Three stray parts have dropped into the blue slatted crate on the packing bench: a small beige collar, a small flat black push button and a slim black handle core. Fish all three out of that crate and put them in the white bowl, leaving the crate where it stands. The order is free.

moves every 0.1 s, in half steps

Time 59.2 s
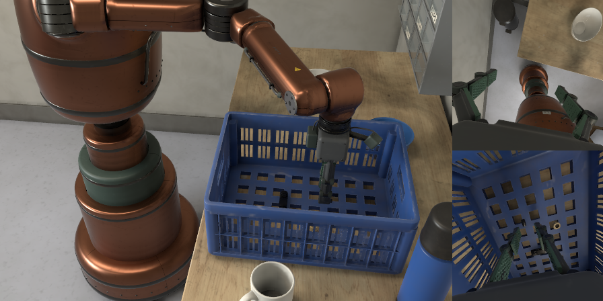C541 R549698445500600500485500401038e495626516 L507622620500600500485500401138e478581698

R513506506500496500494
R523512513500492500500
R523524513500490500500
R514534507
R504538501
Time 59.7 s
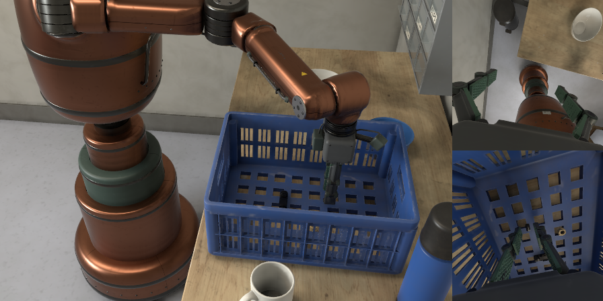C541 R553702447500600500489500401032e495627515 L507622620500600500485500401138e478581698

R500534500
R500520500
hold
R499504502500500500468
hold
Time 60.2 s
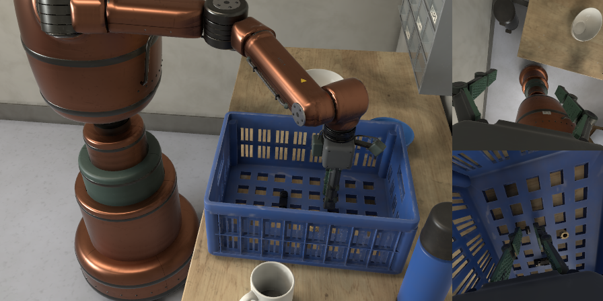C541 R553705447500600500489500401031e495630515 L507622620500600500485500401138e478581698

hold
hold
hold
hold
hold
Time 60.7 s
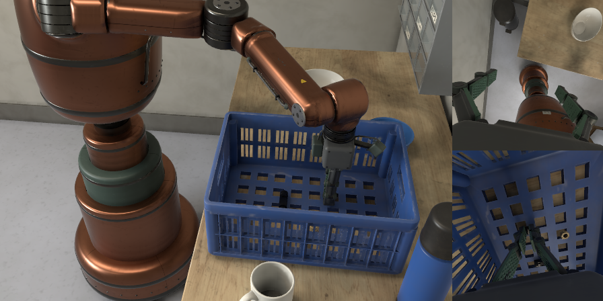C541 R553705447500600500489500401010e495630515 L507622620500600500485500401138e478581698

hold
hold
hold
R500476500
R499446502
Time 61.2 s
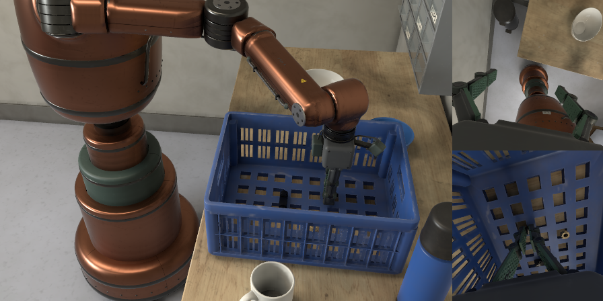C541 R553704447500600500489500401010e495630515 L507622620500600500485500401138e478581698

R501406506
R501382513
R501370524499498502500
R501368532
R502372544e496426531
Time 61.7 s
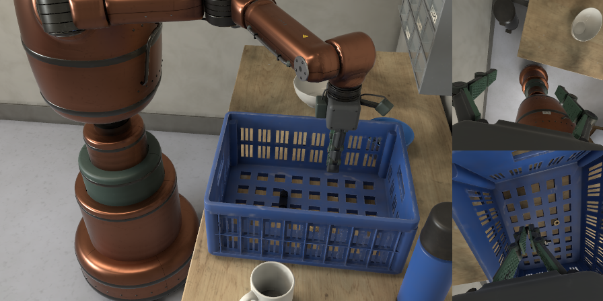C541 R553680451500600500490500400010e495618519 L507622620500600500485500401138e478581698

R503378557501500503500
R502388573
R503398586499500504500
R505414601
R507428613499500504500
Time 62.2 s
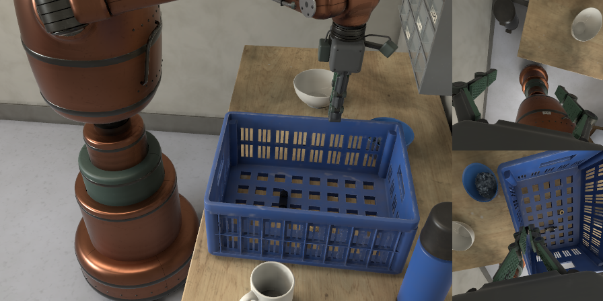C541 R554657468498600499490499400010e493605530 L507622620500600500485500401138e478581698

R507448624
R506462629
R507480631501500503500e476480580
R508492634e472474580
R508508634501500503500e467468576
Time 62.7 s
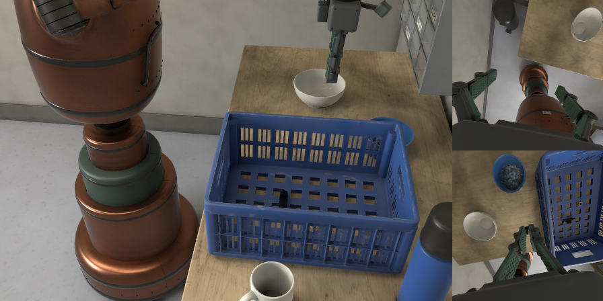C541 R556652495497600499490499401010e488601547 L507622620500600500485500401138e478581698

R508518634501500503500e465484575
R507530631e472502568
R506538629501500503500e470506564
R506548626e473510559
R506556621501500503500e472516553
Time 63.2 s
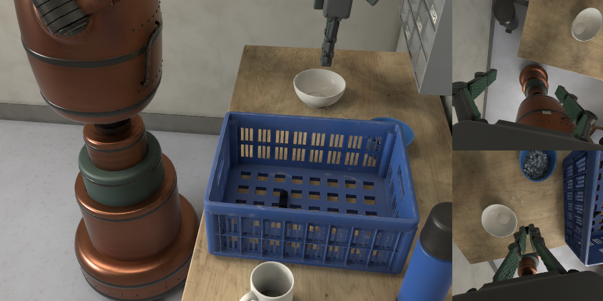C541 R557659522495600499490498401010e482600562 L507622620500600500485500401138e478581698

R504566618e477528550
R504576610
R505588601e482532538
R503594590502500501500e485514526 Le499500502
R500596569e490502512
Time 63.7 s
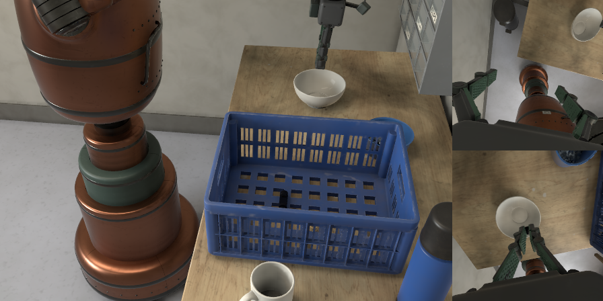C541 R558676544493600499490498401010e477606571 L507622620500600500485500401138e478581698

R497590548e497504508
R500566526e499506504
R500540512e500506500
hold
hold
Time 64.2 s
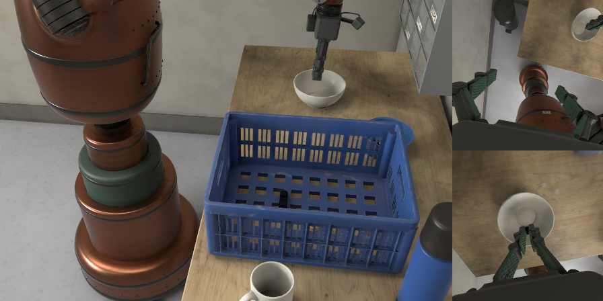C541 R558687549493600499490498401010e477607572 L507622620500600500485500401138e478581698

hold
hold
R497526501e500504500
R496552499e505510496
R493580500e505518496
R494586498e508528496
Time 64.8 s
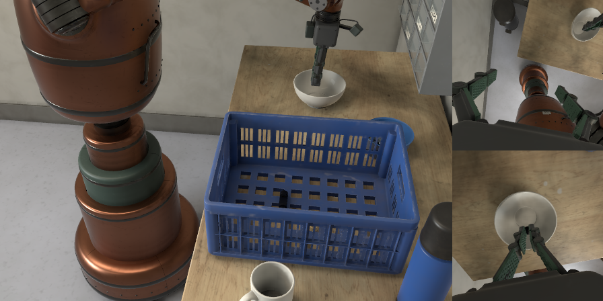C541 R558694549493600499490498401010e478608571 L507622620500600500485500401138e478581698

R494576498e504524498
R496554499498500499510e508518496
R498530499498500499509e502508497
Re500508500
hold
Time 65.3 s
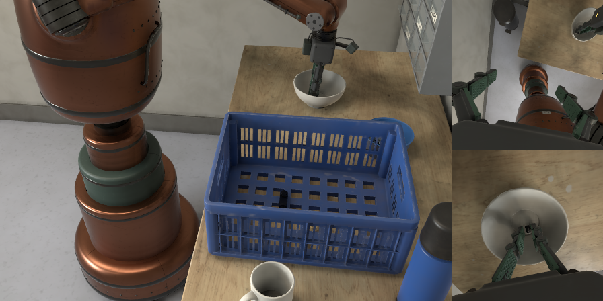C541 R557705549493600499490498401019e479612570 L507622620500600500485500401138e478581698

hold
hold
hold
hold
R499472497500500500529
R501440496
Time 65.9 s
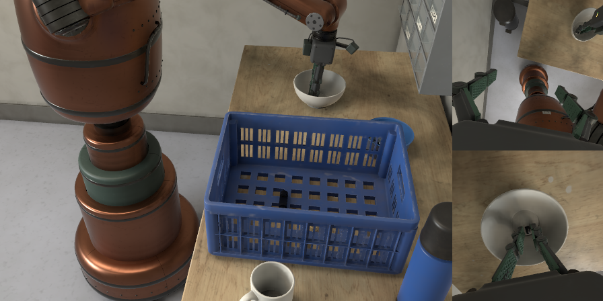C541 R557705549493600499490498401020e478612571 L507622620500600500485500401138e478581698

R500402486
R499382476e494438494
R498374456501500498500
R496374440
R492384421
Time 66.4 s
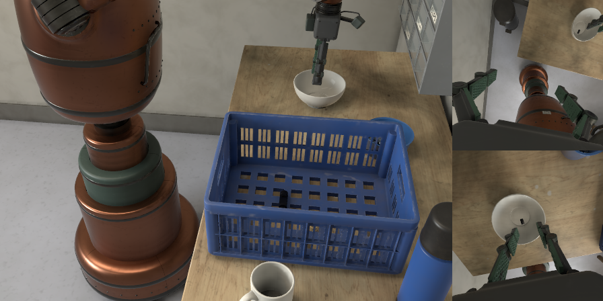C541 R557682543494600499490498401048e477600570 L507622620500600500485500401138e478581698

R488394409
R487410396500500500500
R486422386
R483436376e516470453
R482446371501500498500e520476448
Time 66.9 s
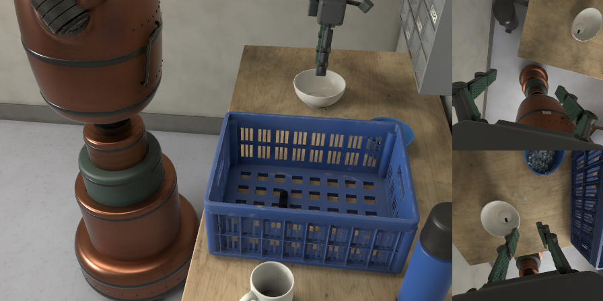C541 R555663521495600499490499401048e478590562 L507622620500600500485500401138e478581698

R481458365e521480442
R482468364499500497500
R481480361e527498437
R481488361e529508433
R481498361499500497500e529508426
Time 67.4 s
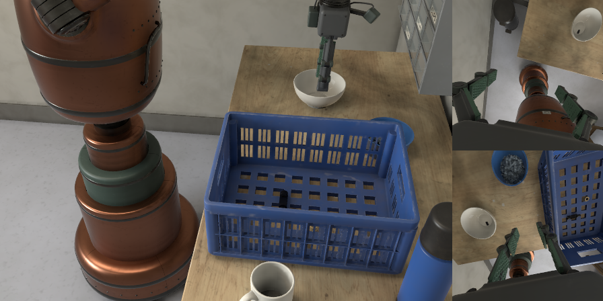C541 R551656493496600500490499401048e484587549 L507622620500600500485500401138e478581698

R480506363e527502419
R478516361e523500414
R477522363e522508412
R479534364499500497500e520512408
R481542368e517516406
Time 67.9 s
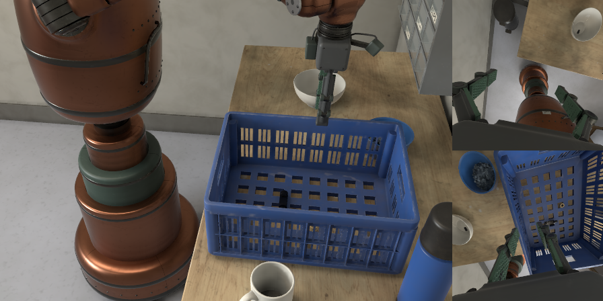C541 R547659464497600500490500401048e489589531 L507622620500600500485500401138e478581698

R482552371
R481562375499500497500
R480574384
R484586394
R487600407498500496500
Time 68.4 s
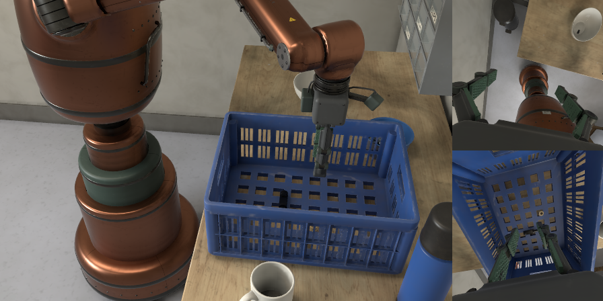C541 R543673438499600501490501400048e492596510 L507622620500600500485500401138e478581698

R487610422
R490610446
R494598465
R497570486e503534485
R501540496
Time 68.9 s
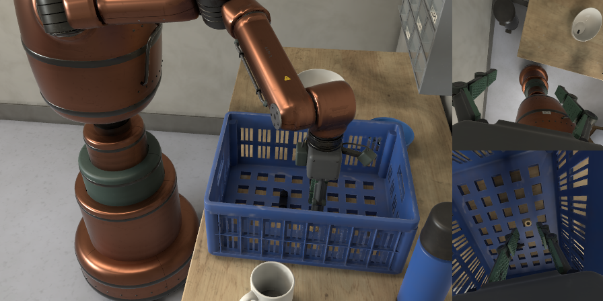C541 R541694427500600500490500400048e493609500 L507622620500600500485500401138e478581698

R500514500
hold
hold
hold
R498518499500500500494
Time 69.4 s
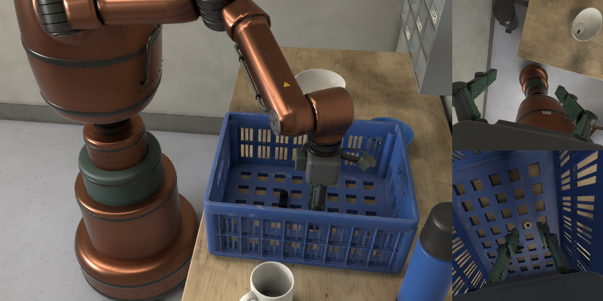C541 R541696427500600500490500401048e493609500 L507622620500600500485500401138e478581698

R495534497
R495546497
R498540496
R498526499
hold
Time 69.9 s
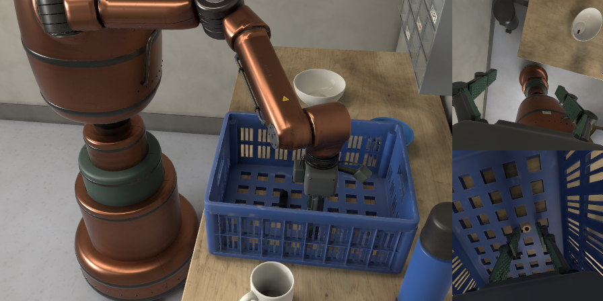C541 R541704426500600500490500400042e493614499 L507622620500600500485500401138e478581698

R499502502
R500500500500500500460
R500500500500500500460
R500498500500500500460
hold
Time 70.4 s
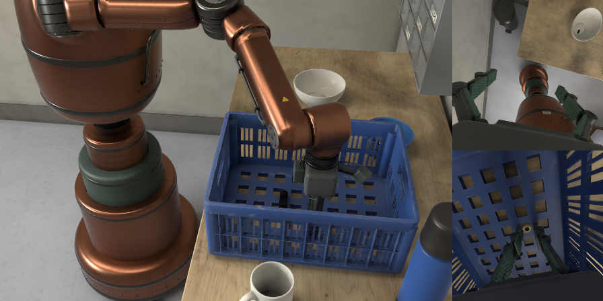C541 R541704426500600500490500401022e493614499 L507622620500600500485500401138e478581698

hold
hold
hold
hold
hold
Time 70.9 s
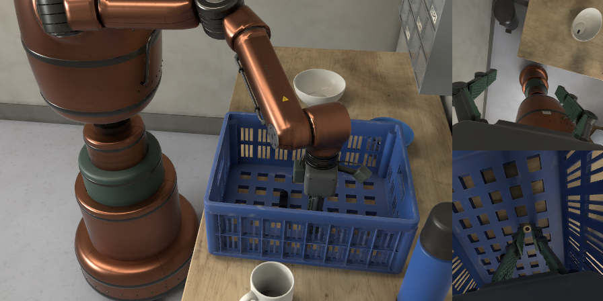C541 R541704426500600500490500401019e493614499 L507622620500600500485500401138e478581698

hold
R499472502
R501440506
R503400517500498500500
R505378532500496500500
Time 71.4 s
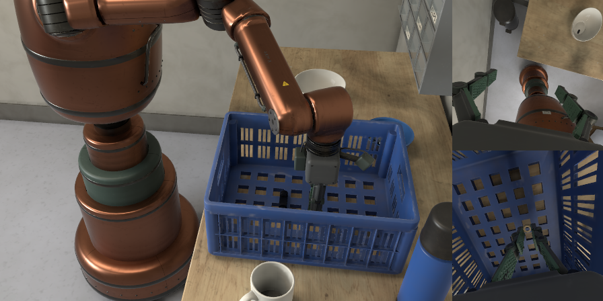C541 R541694427500600500490500400019e493609500 L507622620500600500485500401138e478581698

R509370552501492503500e493422543
R514374566501490503500
R518388586501488503500
R521400600501486503500
R524416614501484503500
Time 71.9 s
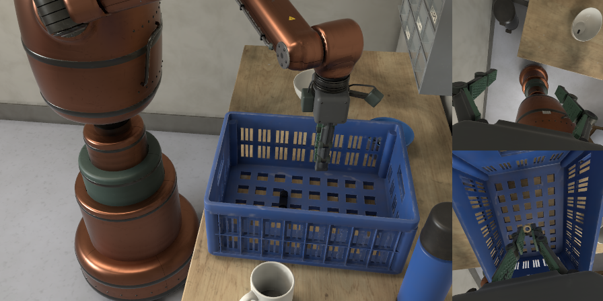C541 R544669444500600499498499400019e492594513 L507622620500600500485500401138e479582698

R524428624501484503500
R527446630501484503500e487472589
R529456634501484503500e483476587
R529468638502484504500e482482582
R529476638502484504500e480492582
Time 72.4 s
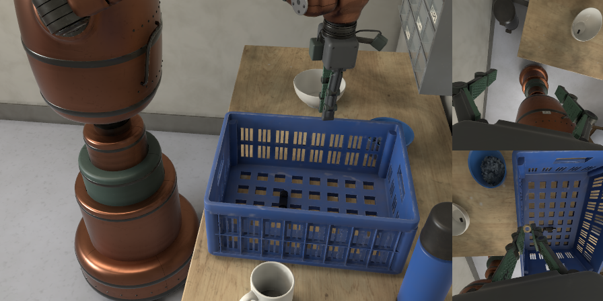C541 R550659471498600499510499401019e488588533 L507622620500600500485500401138e479581698

R528486640501482503500e482496579
R529494641501482503500
R529500641501482503500
R529506641501484503500
R528514640503484502500
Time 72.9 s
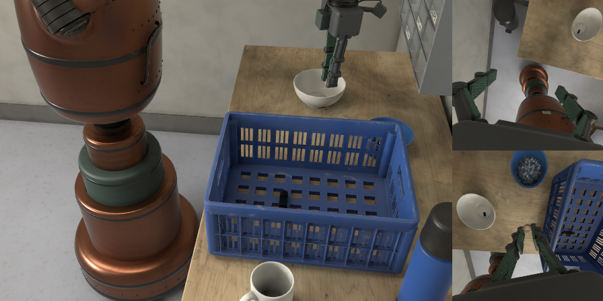C541 R557658501496600498523499403019e484589549 L507622620500600500485500401138e478581698

R529522638503484502500
R528530636503484502500e488524544
R528536636502484501500e490526541
R526544635502484501500e490528537
R526552632502486501500
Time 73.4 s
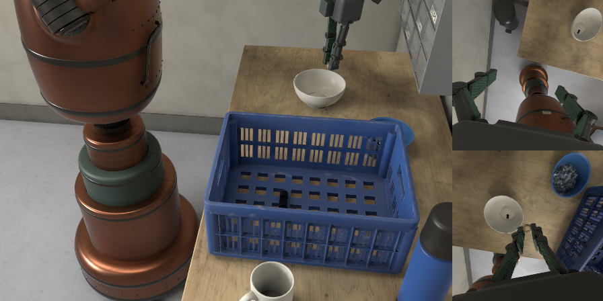C541 R563665530494600499534501406019e482595559 L507622620500600500485500401138e478581698

R523566625502486501500
R524578614502488501500
R516588592
R512588565502494501500
R505568537
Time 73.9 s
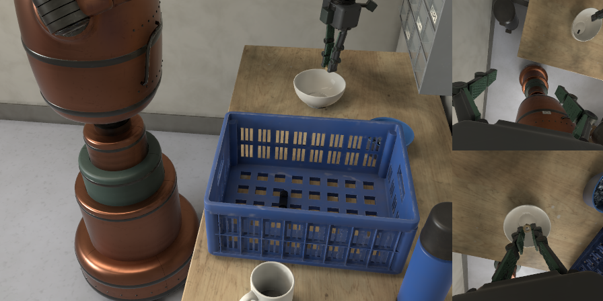C541 R567682551492600498540502409019e483606563 L507622620500600500485500401138e478581698

R502540516
hold
hold
R498500499
hold
hold
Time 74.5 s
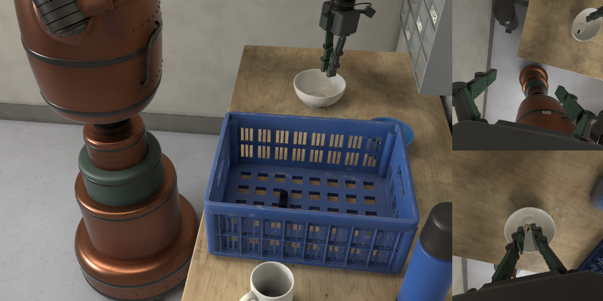C541 R567685552493600499541502409019e483609563 L507622620500600500485500401138e478581698

hold
hold
R498498499
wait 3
R497526498
R495552497
R492580497
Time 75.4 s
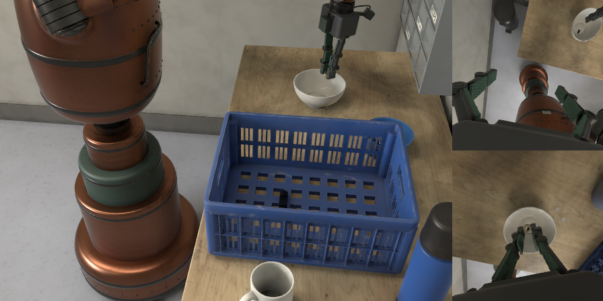C541 R566689551492600499541502409019e483610563 L507622620500600500485500401138e478581698

R494586498e499534504
R494574498
R494556498499500497510
R497530498
hold
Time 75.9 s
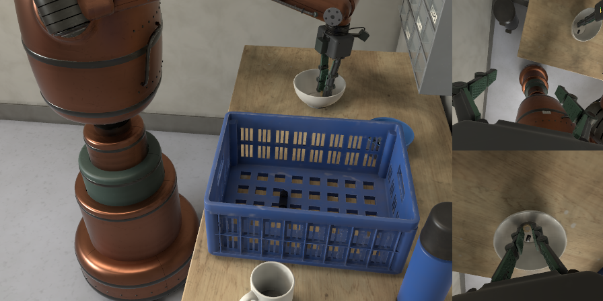C541 R565703551493600499541502409024e483616564 L507622620500600500485500401138e478582698

hold
hold
hold
R499472497500500500516
R498442489
R493408471500496500500
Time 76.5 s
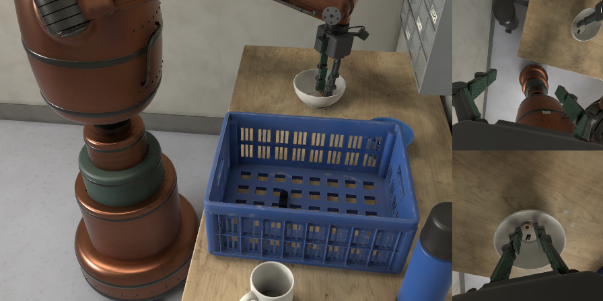C541 R565700551493600499541502409034e483615565 L507622620500600500485500401138e478582698

R484392451500490500500
R477388432502484501500
R472392419503480499500e486428500
R466404406503476499500e490432493
R462412398501474498500e492434490
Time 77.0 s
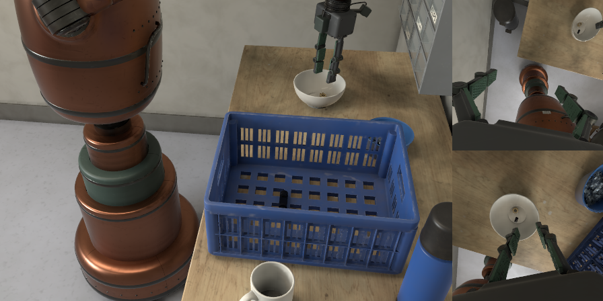C541 R561678537495600499551502414045e480601566 L507622620500600500485500401138e478581698

R459424392500472500500e495442482
R459430387500472500500
R455440382500470500500
R455446379501468498500
R452454376501468498500
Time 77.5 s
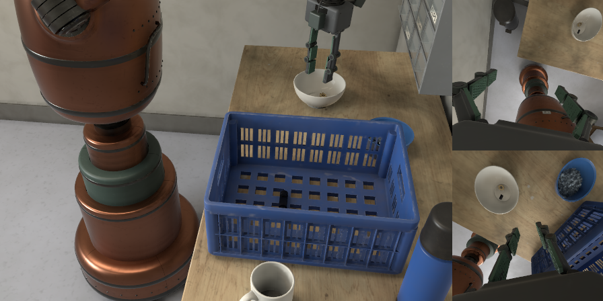C541 R552663513496600499568502427045e479590561 L507622620500600500485500401138e478581698

R452460373501466498500
R450470372500466500500e516482453
R451480370500466500500e515480448
R451490370500466500500e517484442
R451500370501468498500e516478432
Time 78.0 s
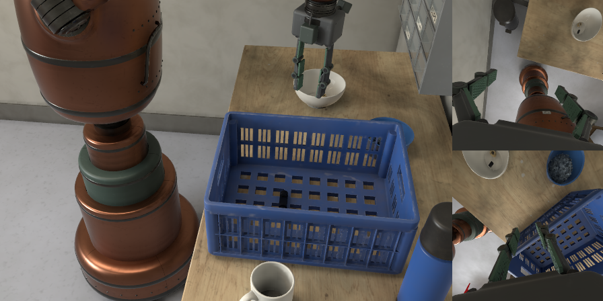C541 R542657486497600500584502445045e481583551 L507622620500600500485500401138e478581698

R450516372501468498500e516482429
R452528373499468497500
R455546379499468497500
R458562386498470499500
R460584400498472499500
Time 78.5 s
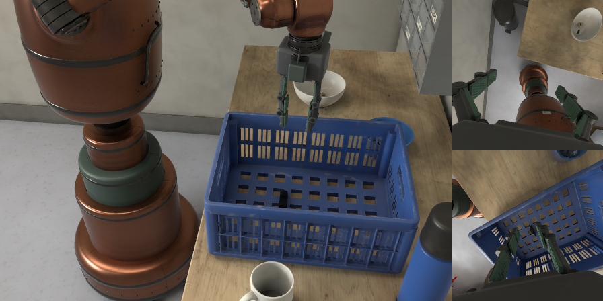C541 R532664460499600501594501466045e486582534 L507622620500600500485500401138e478581698

R466598413498474499500e529552445
R473614432499476497500e530568458
R480622451499478497500e533590471
R488616468498484499500e527588484
R492602483498490499500e520578494
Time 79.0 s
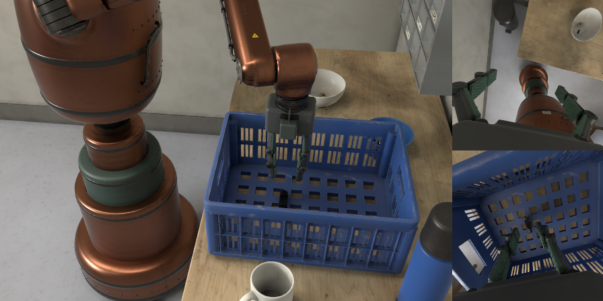C541 R527687446499600501599501483045e492596524 L507622620500600500485500401138e478581698

R497568493
R498538499
R500514500
hold
hold
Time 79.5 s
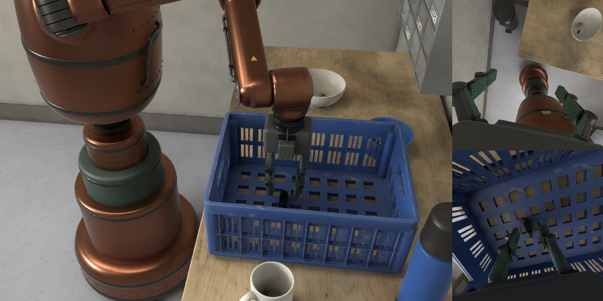C541 R526696445500600500599500485045e493603524 L507622620500600500485500401138e478581698

hold
hold
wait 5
R500516500500498500494e504526505
R500534500e506544509
R500544500e507552507
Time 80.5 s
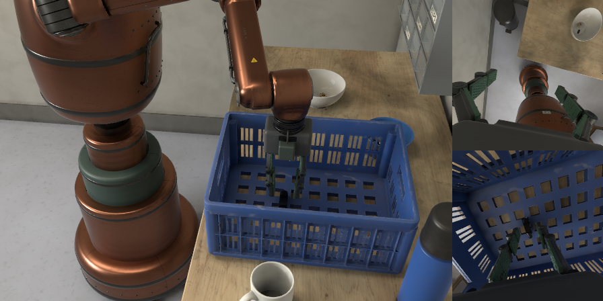C541 R526698445500600500599500485039e494606524 L507622620500600500485500401138e478581698

R500540500
R500524500
hold
hold
R497500501500500500461
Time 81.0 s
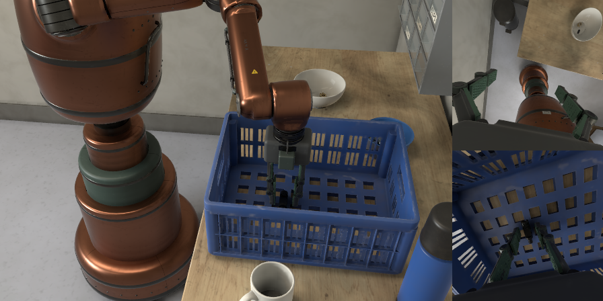C541 R527704445500600500599500486039e495611525 L507622620500600500485500401138e478581698

hold
hold
hold
hold
R500500500
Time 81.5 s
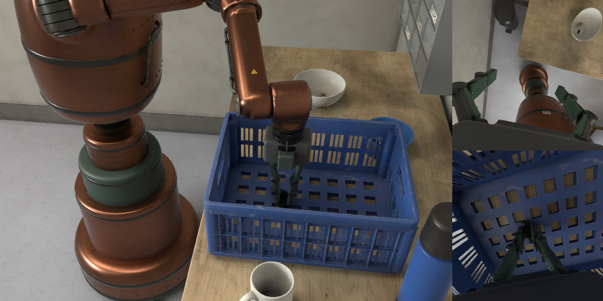C541 R526704445500600500599500486018e495611525 L507622620500600500485500401138e478581698

hold
hold
hold
hold
R500472500
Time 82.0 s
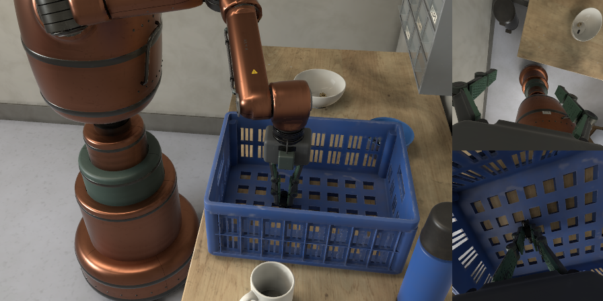C541 R526704445500600500599500486017e495611525 L507622620500600500485500401138e478581698

R501442503
R503402509
R504382519500498500500
R509370530501496503500
R511368541501494503500
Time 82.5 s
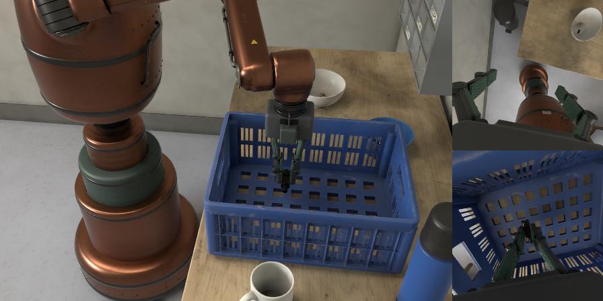C541 R527685448500600500599500486017e493601529 L507622620500600500485500401138e478581698

R517374554501494503500
R520382568501494503500e474442550
R526394584501492503500e473450556
R530404596501492503500e470458564
R532418607501492503500e471468567
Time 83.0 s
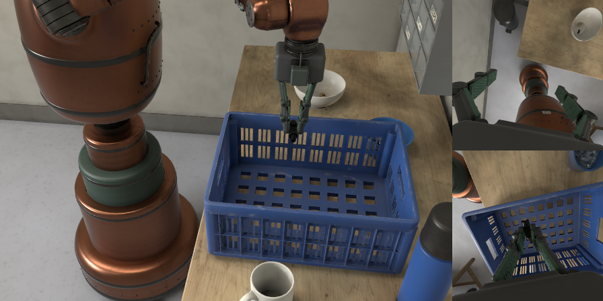C541 R532661462499600499600501491017e487590540 L507622620500600500485500401138e478581698

R534432616501492503500e471476567
R537448622501492503500
R538462628501492503500
R539476631501492503500
R540486632503490502500
